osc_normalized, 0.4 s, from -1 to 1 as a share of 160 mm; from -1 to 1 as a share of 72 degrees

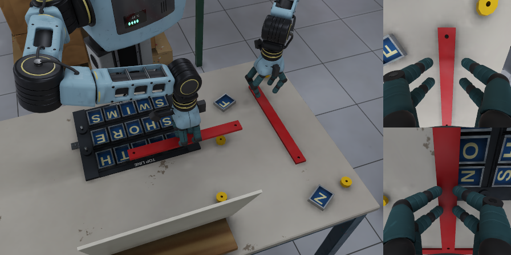R 419 -87 78, 1 1 -100, -95 32 -1, 14, tips 19 -15 128, 19 16 129, -19 16 129, -19 -14 129. L 399 231 57, 0 0 -100, 32 95 0, 42, tips 19 29 131, 19 -29 131, -19 -29 131, -19 29 131. Base. Camera 929 -454 900, -50 38 -78, 60 80 0

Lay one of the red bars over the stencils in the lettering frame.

[-0.447, -0.327, -0.021, 0.000, 0.000, 0.000, 1.00, 0.000, 0.000, 0.000, 0.000, 0.000, 0.000, 0.000, 0.000, 0.000, 0.000, 0.000, 0.000, 0.000, 0.000, 0.000, 0.000, 0.000, 0.000, 0.25, 0.000, 0.000, 0.000, 0.000, 0.000, 0.000, 0.000, 0.000, 0.000, 0.000, 0.000, 0.000, 0.000, 0.000, 0.000]
